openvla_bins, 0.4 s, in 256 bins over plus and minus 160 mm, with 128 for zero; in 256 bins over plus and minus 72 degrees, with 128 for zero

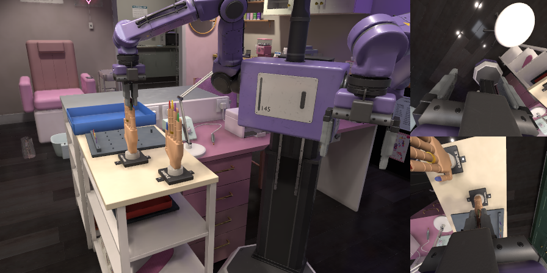R -247 -116 1000, -2 94 34, -87 15 -46, 14. L 288 36 585, -2 94 35, -86 -19 47, 94. Base. Camera 475, 2 -94 -35

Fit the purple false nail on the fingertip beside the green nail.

108 92 131 128 129 128 37 128 128 128 128 128 128 255 128 128 128
